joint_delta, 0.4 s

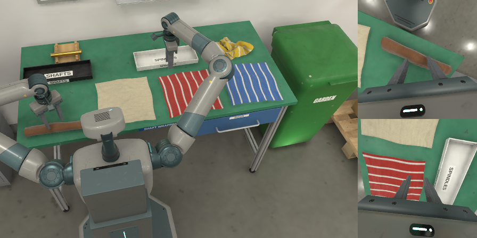R joints 141 44 -126 87 -56 95 -57, 588 -357 990, 0 0 -100, 100 1 0, 43. L joints 128 54 -91 134 -53 96 -67, 367 241 925, 1 0 -100, -52 85 -1, 60. Torso joints 444. Base. Camera -653 -50 2195, 58 -18 -80, -23 -97 5

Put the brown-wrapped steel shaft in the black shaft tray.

L506501492500501498548503
